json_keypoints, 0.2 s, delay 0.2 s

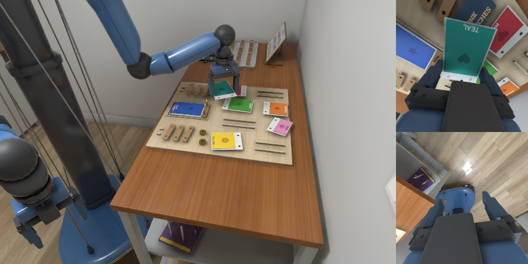R 474 -166 90, 0 0 -100, 0 -100 0, 94. L 305 539 78, 0 0 -100, 47 88 0, 89. Base. Camera 940 -117 626, -60 48 -64, 66 75 -5
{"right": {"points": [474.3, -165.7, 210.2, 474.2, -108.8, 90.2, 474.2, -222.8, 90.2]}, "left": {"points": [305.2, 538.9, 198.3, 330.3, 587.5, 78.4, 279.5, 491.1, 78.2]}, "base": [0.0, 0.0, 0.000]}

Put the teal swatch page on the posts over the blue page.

{"right": {"points": [474.3, -165.8, 210.1, 474.3, -108.8, 90.1, 474.3, -222.8, 90.1]}, "left": {"points": [278.6, 467.7, 197.4, 263.9, 517.5, 77.4, 294.0, 417.7, 77.5]}, "base": [-0.1, 0.1, 0.000]}
